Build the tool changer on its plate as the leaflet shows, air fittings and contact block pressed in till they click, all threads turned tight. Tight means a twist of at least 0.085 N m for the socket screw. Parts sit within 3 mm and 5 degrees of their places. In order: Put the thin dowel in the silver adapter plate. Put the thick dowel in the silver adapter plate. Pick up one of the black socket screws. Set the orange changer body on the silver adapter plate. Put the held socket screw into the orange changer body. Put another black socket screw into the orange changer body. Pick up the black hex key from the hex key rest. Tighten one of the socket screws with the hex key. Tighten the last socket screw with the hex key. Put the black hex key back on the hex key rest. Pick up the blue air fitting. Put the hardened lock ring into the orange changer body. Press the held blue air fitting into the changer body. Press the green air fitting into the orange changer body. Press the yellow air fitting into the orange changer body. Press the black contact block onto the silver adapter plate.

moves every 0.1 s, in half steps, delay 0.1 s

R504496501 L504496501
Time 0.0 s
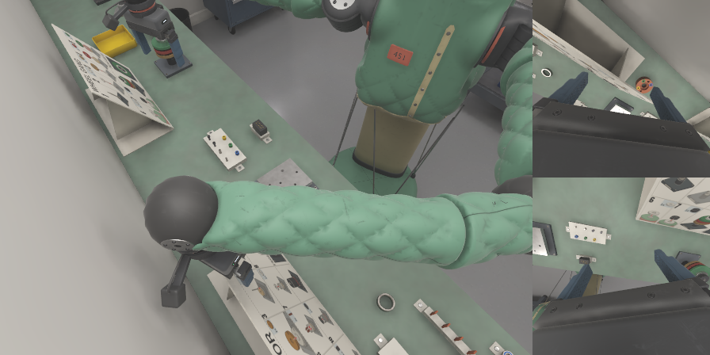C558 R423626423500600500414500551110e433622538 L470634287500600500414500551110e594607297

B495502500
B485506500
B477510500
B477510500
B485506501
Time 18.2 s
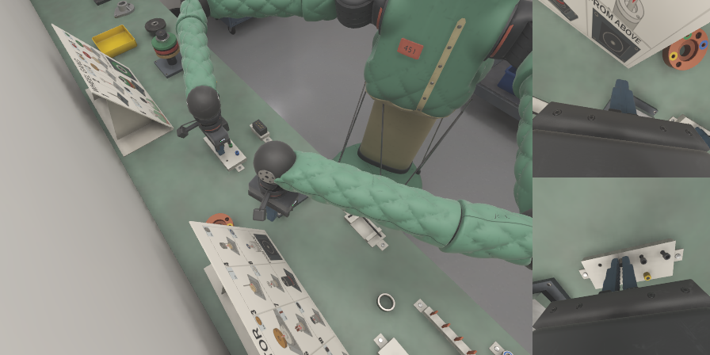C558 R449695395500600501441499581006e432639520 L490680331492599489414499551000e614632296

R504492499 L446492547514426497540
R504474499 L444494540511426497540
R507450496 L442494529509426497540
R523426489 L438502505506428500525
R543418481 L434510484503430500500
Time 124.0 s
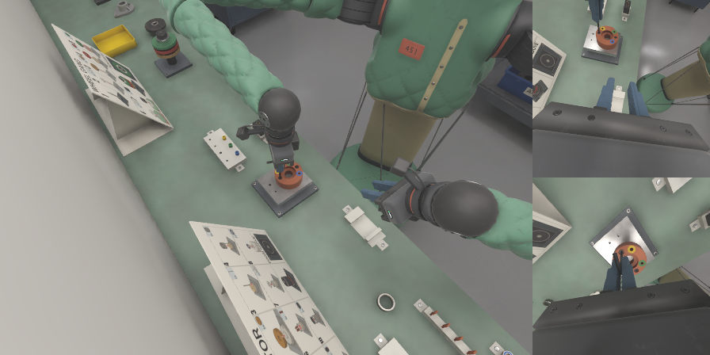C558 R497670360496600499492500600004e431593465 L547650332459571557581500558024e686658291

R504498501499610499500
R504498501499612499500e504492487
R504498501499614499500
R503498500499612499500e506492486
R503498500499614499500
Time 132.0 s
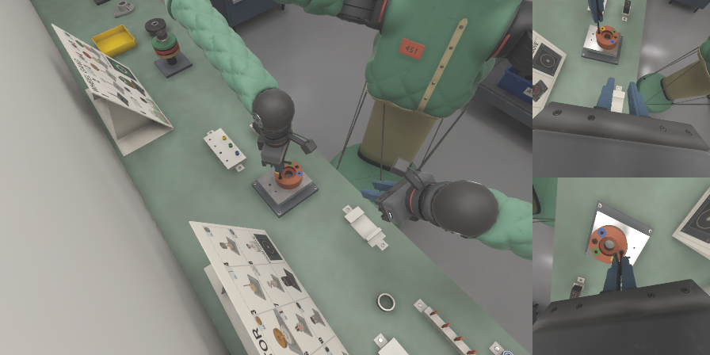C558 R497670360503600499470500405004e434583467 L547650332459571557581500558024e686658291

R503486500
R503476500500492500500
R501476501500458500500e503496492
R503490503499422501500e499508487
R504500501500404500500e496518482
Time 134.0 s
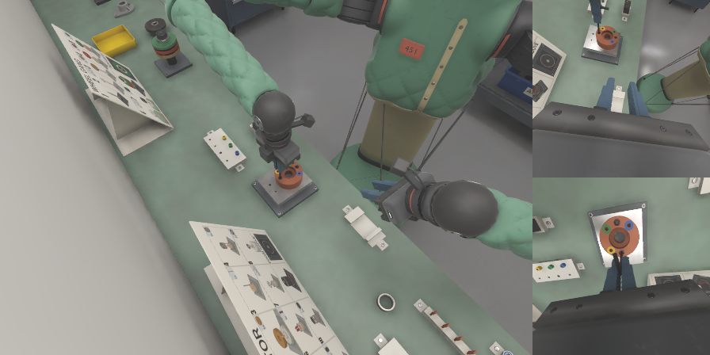C558 R497670360502600502563501422004e433588465 L547650332459571557581500558024e686658291

R501498501499534501500
R501498501499534499500
R503498500500534500500e502496490
R503498500500528500500
R503498500500518500500
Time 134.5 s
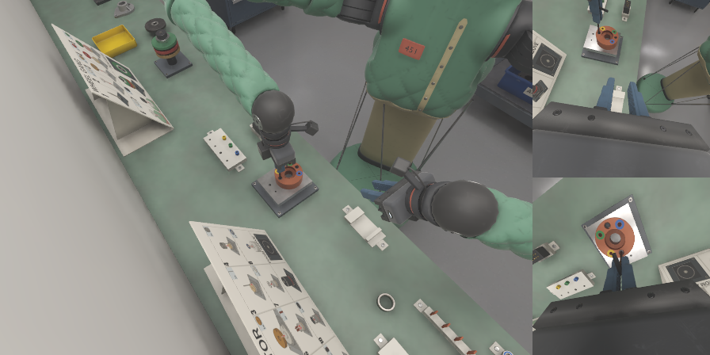C558 R497670360503600501536500407004e433587466 L547650332459571557581500558024e686658291

R503498500500498500500
hold
hold
hold
hold
R501498501499508501500
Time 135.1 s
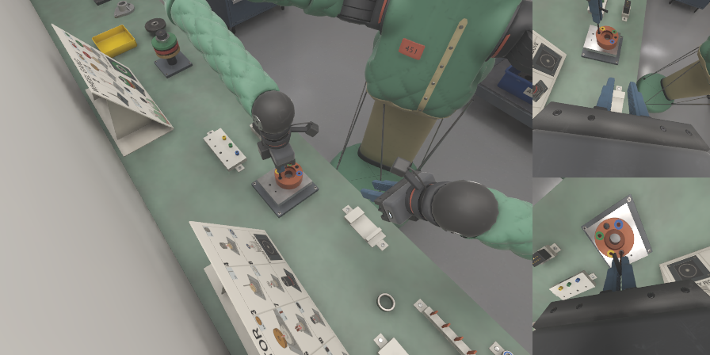C558 R497670360503600502536500407004e433586466 L547650332459571557581500558024e686658291

R501498501497516500500
R501498501497518500500
R501498501500516500500
hold
hold
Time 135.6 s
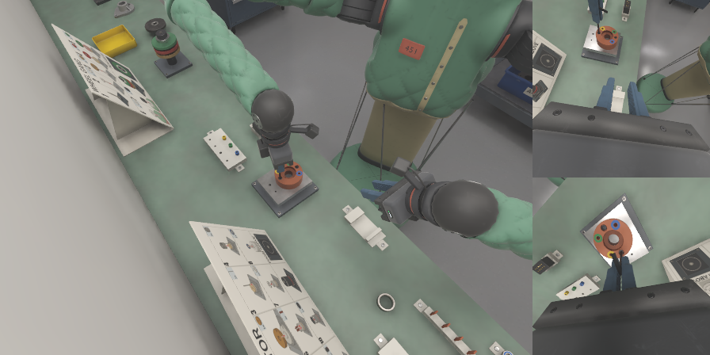C558 R497670360503600500525499403005e433587466 L547650332459571557581500558024e686658291

R503498500500490500500
R503494500499478501500
R504476501499480501500e504490490
R504452501500486503500
R507438504503472509500
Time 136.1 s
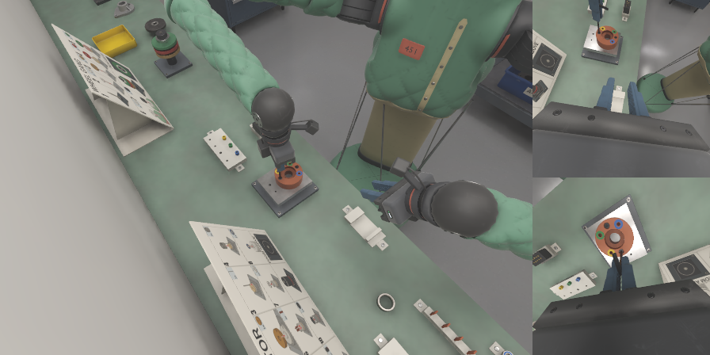C558 R498666360502600501538500407004e434584467 L547650332459571557581500558024e686657291

R510442507504452513500
R514462509507438516500
R515480507508432517500e513480462
R517492506508422520500e515478461
R518496507508410523500e513484462
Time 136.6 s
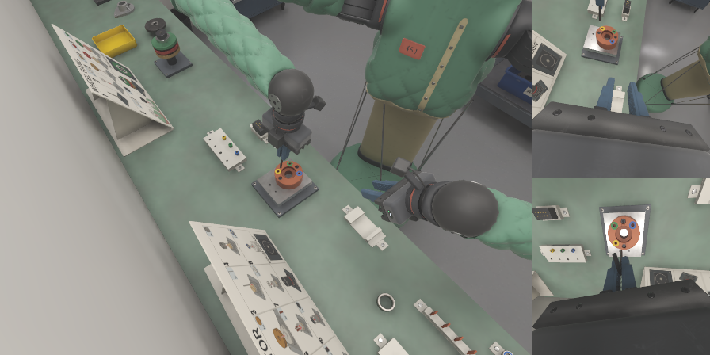C558 R500657362486599503581513443004e437578462 L547650332459571557581500558024e686658291

R518496507508400526500e512486466
R520496506508398526500e509488475
R524494505505398526500e504494484
R525494503500394525500e499506501
R525496500493396521500e488516528
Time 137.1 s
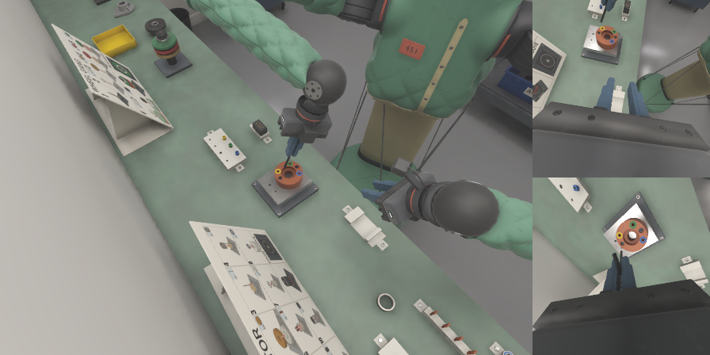C558 R505657363468594488591534524004e439574458 L547650332459571557581500558024e686658291

R527496499486396517500e480532553
R533496499480398511500e471550576
R535496499476398507500e468566593
R535494502474400505500e472572600
R537494503473404504500e478570597 L500498503
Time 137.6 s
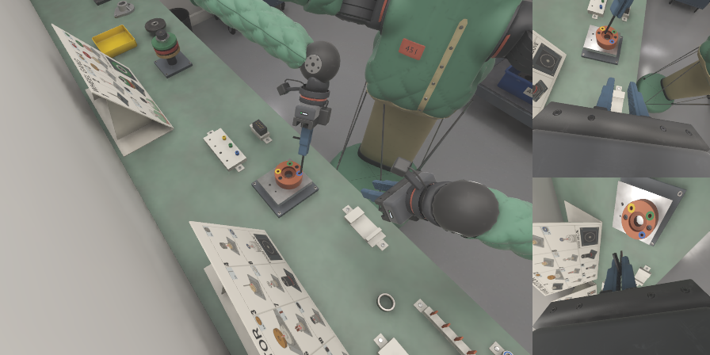C558 R514656362492583445522555580004e432586480 L547650332458571557581500558024e686658291

R535494505476412504500e485560582 L490498518
R532494505480424503500e491546559 L477498536
R530494505483430503500e494538542 L465500550
R525494506484438501500e497526528 L454500567
R520496506487450501500e497518517 L445502581
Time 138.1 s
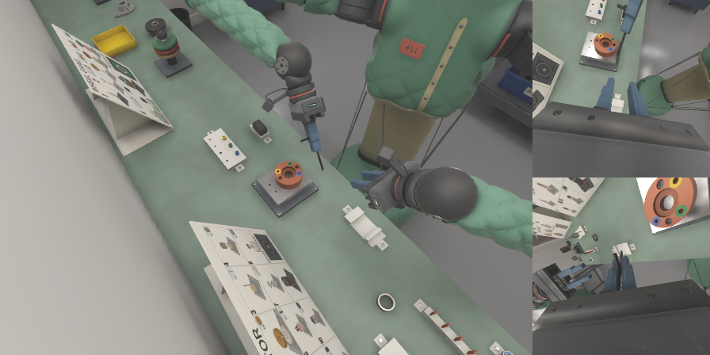C558 R522656364528573438469568567004e430596495 L541650340459571557581500558024e680658290

R511496503492472500500e500510500 L444504583
L450510577
L464516558
L475524541
L483528528
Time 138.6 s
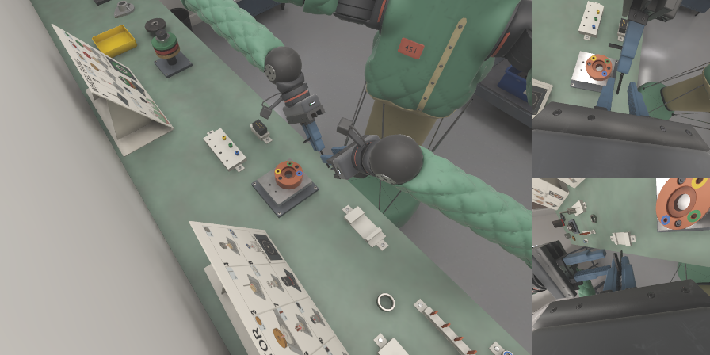C558 R523655364539570440459571557004e430599498 L527655360459571557581500558024e661660290

L487526524500500500475
L494514514
hold
L503498503
hold
hold
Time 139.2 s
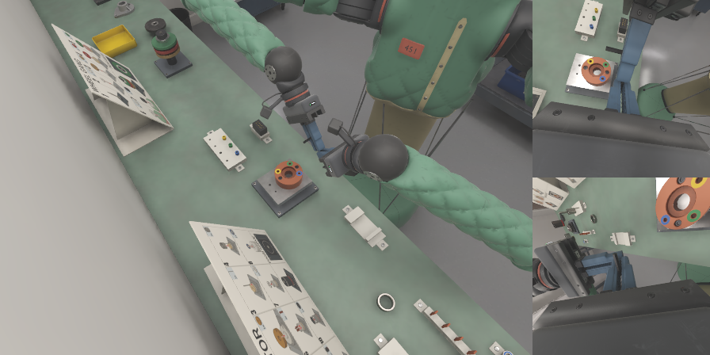C558 R523655364539570440459571557004e430599498 L524659363459571557581500558004e658662290

R503496500500500500521
hold
hold
hold
R503496503
R497484514
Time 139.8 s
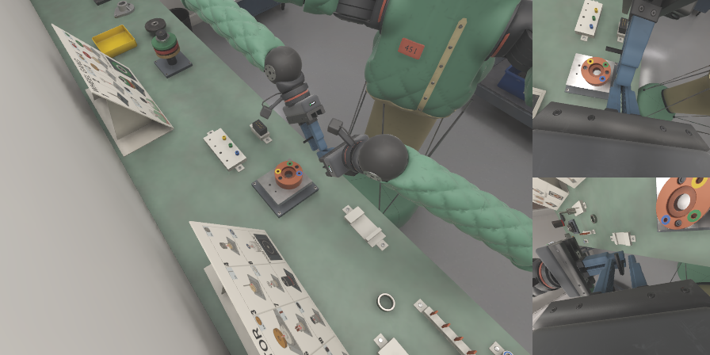C558 R523655364539570441459571557025e430599498 L524659363459571557581500558004e658662290

R491472523
R487468527
R487468527
R484470524501500501500
R477476522507500504500 L506500494499500499500
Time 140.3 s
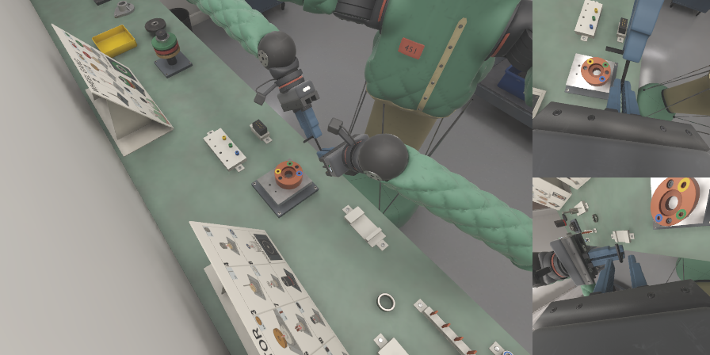C558 R520648370539570440459571557025e431601507 L524659363459571557581500558004e658662290

R454500525515500510500e505502520 L523512478487500493500
R432524527524498516500 L543526458478502486500
R418540533528498520500 L560536441468502478500
R413550534529500522500 L570542432461502474500
R412552536532500522500e499502501 L576544426458504471500
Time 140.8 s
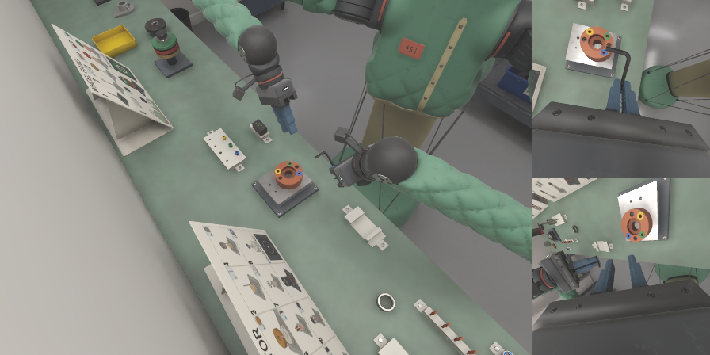C558 R503653377530584455450554568025e432604515 L534666353469585543582501557004e664656289

R410554537534500523500e499496493 L579546423457504470500
R410552534532500522500e497498489 L574546427458502471500
R409552536532500522500e496498487 L570550432462502473500
R412552536531500523500e495502480 L556558446469502477500
R420556533529500522500e492514474 L542566460476502484500
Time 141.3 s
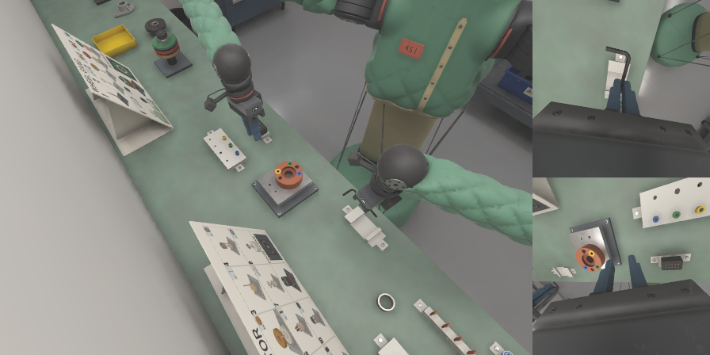C558 R478668387513597481443523579025e432606517 L553680334493599510584500555004e673643287

R432564527524500519500 L526568475485502490500
R447568521520500514500 L514562489
R469568514513500510500 L506540497496500499500
R484566507506500506500 L503522500
R496554504e493524484 L503514503
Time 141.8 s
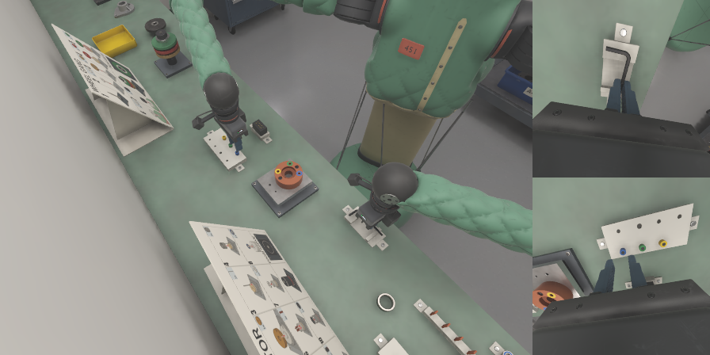C558 R463686393501600499441501581025e431610514 L557695329500600500584500554004e676647287

R500540503 L503512503
R501522501 L501506501
R503506500501500501475
R504500499
R503498500
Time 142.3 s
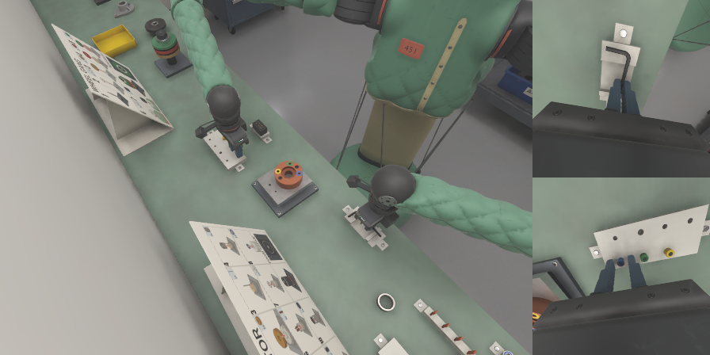C558 R463694393500600500441500581014e430614513 L557697329500600500584500554004e676649287

hold
hold
hold
L503498500500500500520
hold
hold
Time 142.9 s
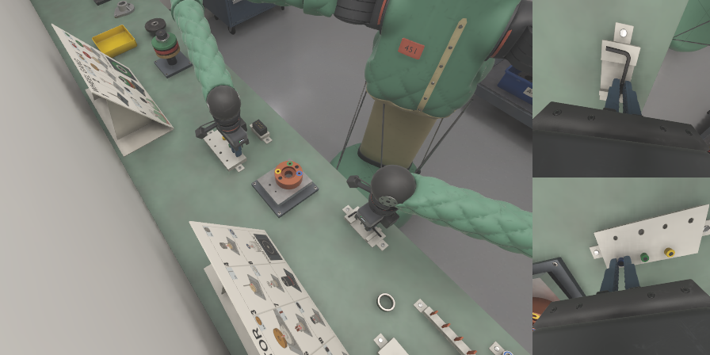C558 R463694393500600500441500581011e430614512 L557698329500600500584500554025e676649288

hold
L503492503
L503470503
L503444500500504500500
L502420493500520500500
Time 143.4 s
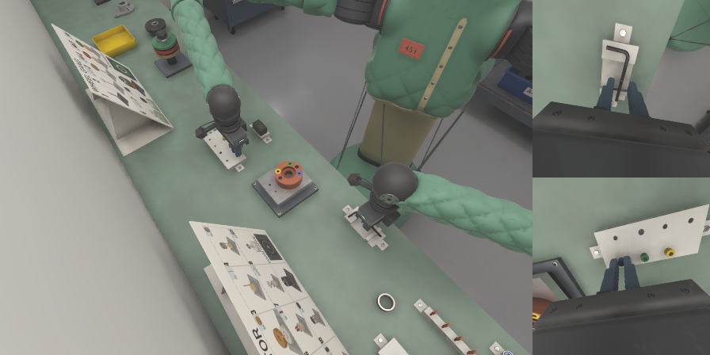C558 R463694393500600500441500581011e430614512 L557694329500600500584500554024e676648287

L502412487500538500535
L503426480500556500500
L503454477500568500500e503474497
L503476475500574500500e504484499
L503490475500574500500e507492499
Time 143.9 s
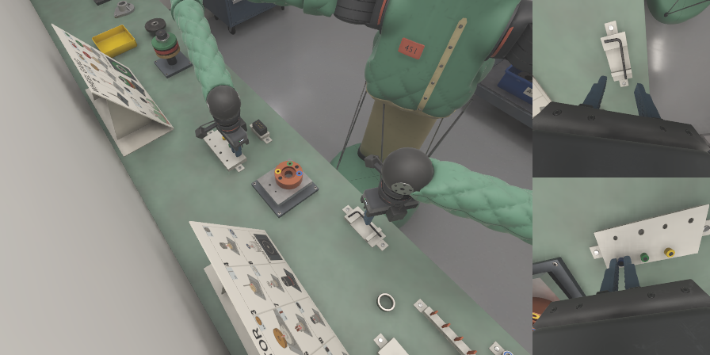C558 R463694393500600500441500581011e430614512 L557676323500600500600500503059e677637286

L505496476500572500500
L503496475500572500500
L502496476500574500500
L502498476500576500500
L503498475499574501500
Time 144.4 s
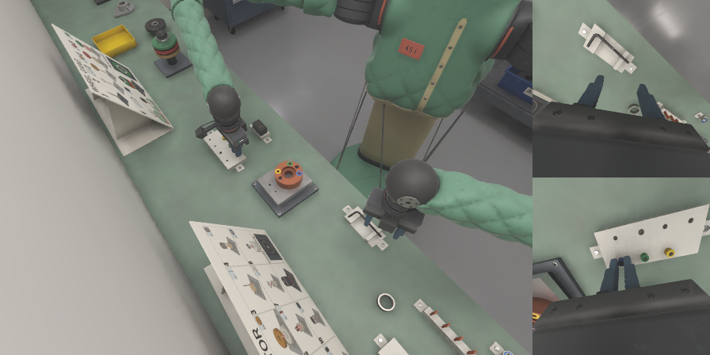C558 R463694393500600500441500581011e430614512 L557676317500600500583500445059e678636286

L503498475499574501500
L503498477500572500500
L502496476500574500500e497496500
L503496475500574500500e497494500
L505496476500574500500e500498500
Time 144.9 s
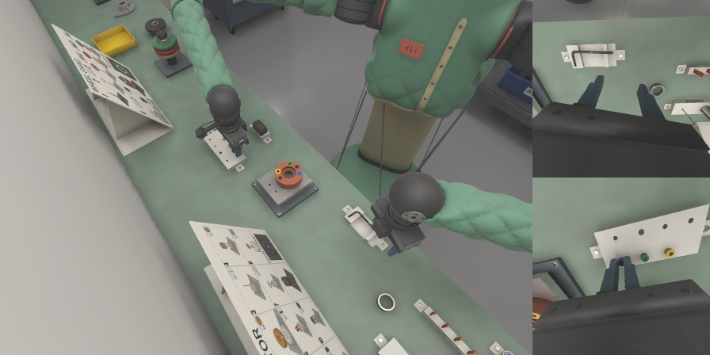C558 R463694393500600500441500581011e430614512 L557676310500600500522500403059e681635286

L505498476500574500500e500502500
L502498476499572501500
L502498476499572501500
L503498475500574500500
L503498475500574500500
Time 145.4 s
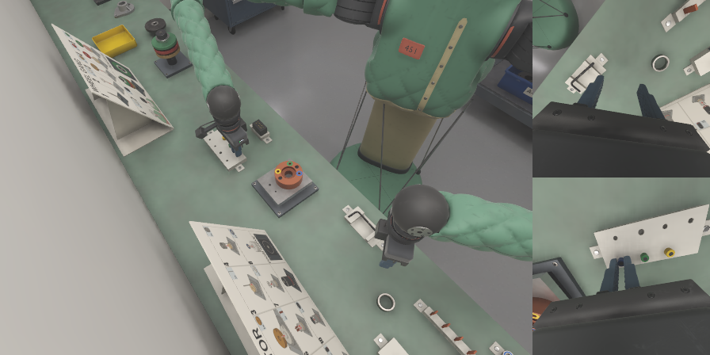C558 R463694393500600500441500581011e430614512 L558676303500600500455500410059e682635286

L503498477500574500500
L503496477500574500500
L503496475500574500500e496494499
L503498475500572500500
L503498475500574500500
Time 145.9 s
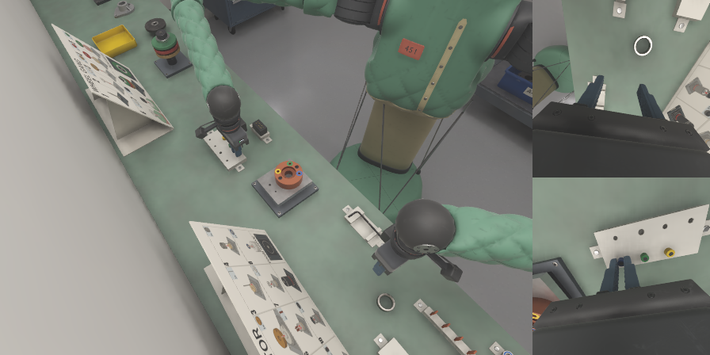C558 R463694393500600500441500581011e430614513 L558676296500600500409500459059e683633286

L502496476499574501500
L503498477499574501500
L503498477500574500500
L502498476500572500500
L502496476500572500500e490494498
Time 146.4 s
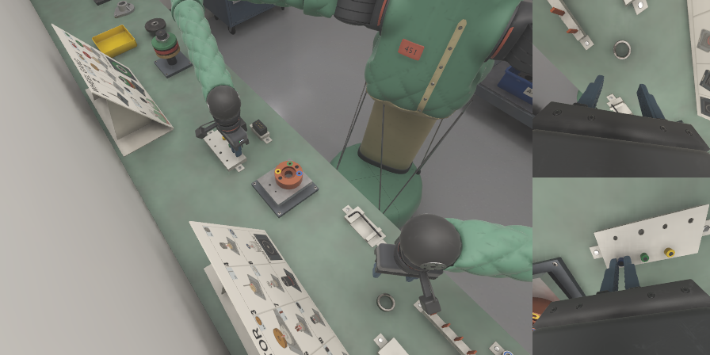C558 R463694393500600500441500581011e430614513 L558676290500600500402500521059e684633287

L503498475500574500500
L503498475500574500500
L505506476500574500500
L503522477499572501500
L503540477499566501500
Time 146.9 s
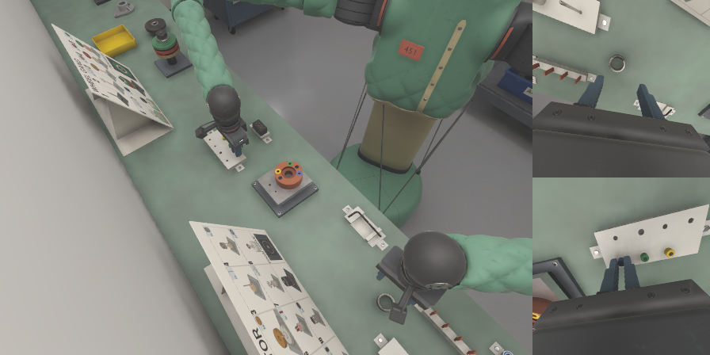C558 R463694393500600500441500581011e430615513 L558679282500600500443500582059e684634287

L503554483500548500500
L503558492500526500500
L503538497500512500500
hold
R501498501499500501500
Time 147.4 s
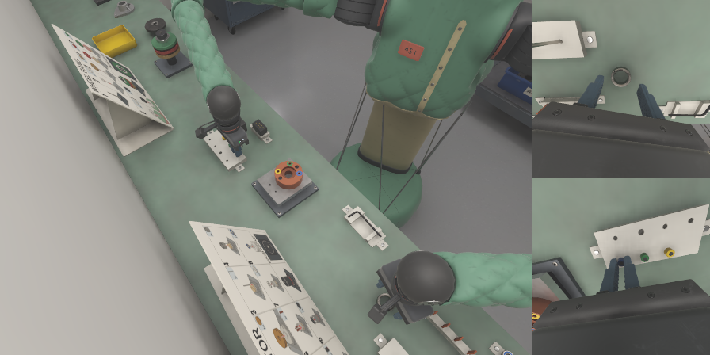C558 R463694393500600500441500581011e430615513 L558690280500600501465499594059e684638287

L503498503
hold
hold
L503514500
L503530500
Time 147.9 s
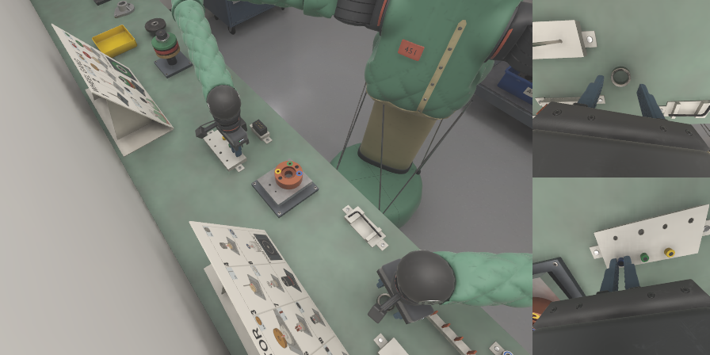C558 R463694393500600499441501581011e430615513 L558690280500600500465500594059e684638287

L504536501
L504526501
L503516500
L503508500
hold
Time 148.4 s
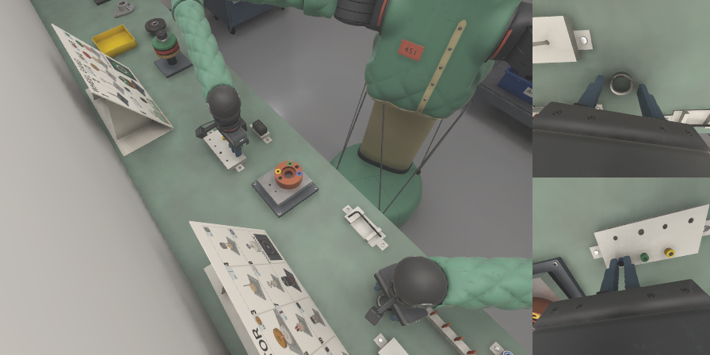C558 R463694393500600499441501581011e430615513 L558698280500600500465500594059e685642287

hold
hold
L501498501499500501460
L501498501499500501460
L503496500500500500460
L503496500500500500460
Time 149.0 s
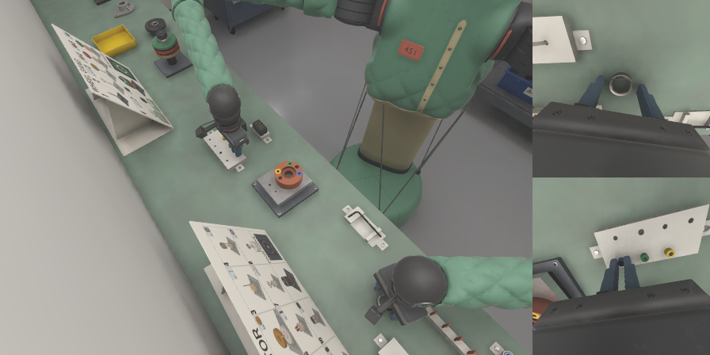C558 R463694393500600499441501581011e430615513 L558698280499600500465500594047e685642287

L501498501500500500460
hold
hold
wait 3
L503466503
L501434504
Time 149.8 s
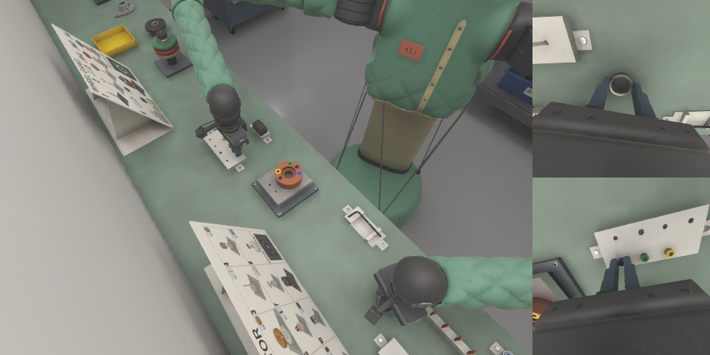C558 R463694393500600499441500581011e430615513 L558696280500600500465500594040e685641287

L493410515
L481406532
L467422555
L457444573
L448468584
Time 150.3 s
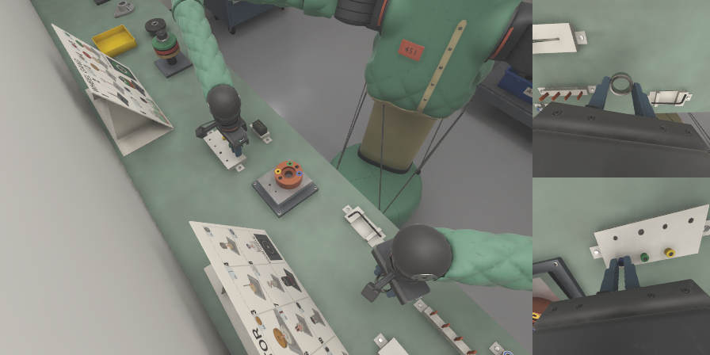C558 R463694393500600499441501581011e430615513 L552677289500600500465500594040e680634286

L444486588e427494496
L445496590
L444496591
L444498594
L445496590
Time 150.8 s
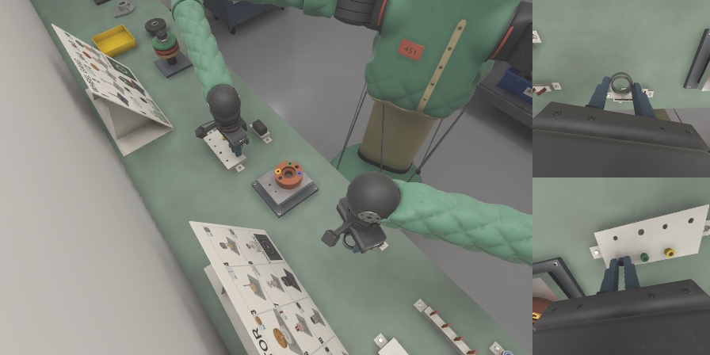C558 R463694393500600499441501581011e430615513 L535674315500600500465500594040e657632286

L444496591
L444498591
L444498594
L445496590
L444496591
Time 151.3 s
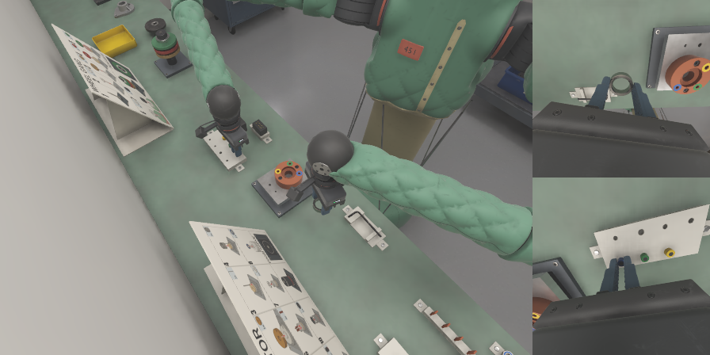C558 R463694393500600499441501581011e430615513 L519674340500600500465500594040e634632289

L445498590
L447502588
L449506583
L461514566
L474518548
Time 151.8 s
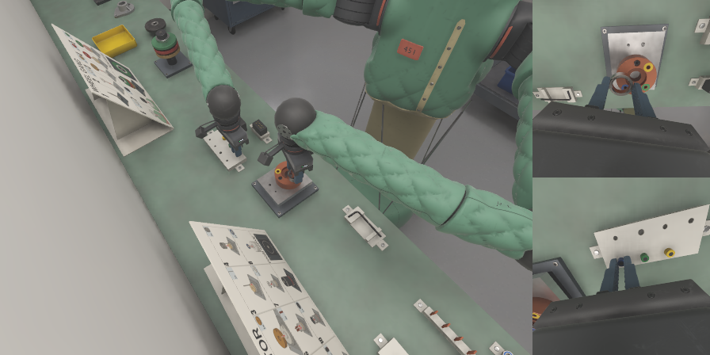C558 R463694393500600499441501581011e430614513 L505676362500600500465500594040e612633297

R503498500 L487512524
L497502508
hold
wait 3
L503498500
L503500500
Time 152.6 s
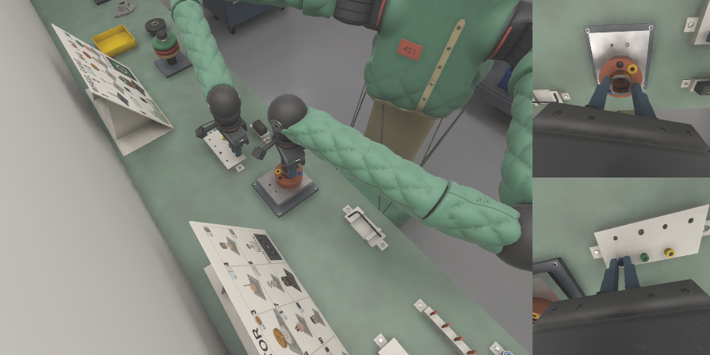C558 R463694393500600499441500581011e430614512 L503678365500600500465500594040e609634298

L504504499
L504506499
L504506501
L503506503
L501506501
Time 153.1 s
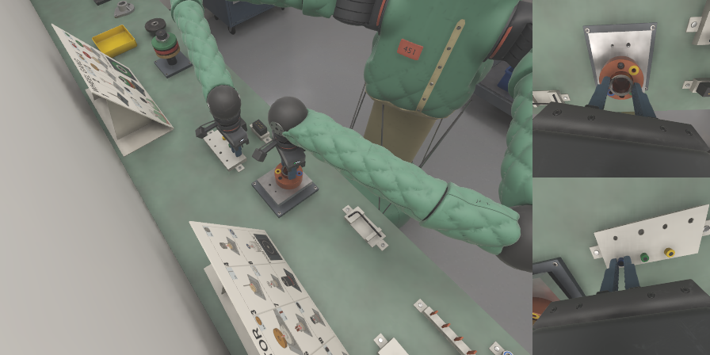C558 R463694393500600499441500581011e430614512 L503680365500600500465500594040e610635298

L503508500
L503506500
L504502501
hold
hold
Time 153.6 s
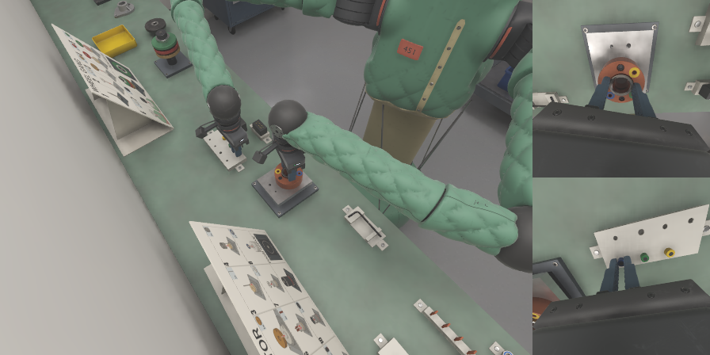C558 R463694393500600499441500581011e430614512 L503682365499600500465500594040e610637298

L503498500500498500520
hold
hold
hold
R503492500 L503494500
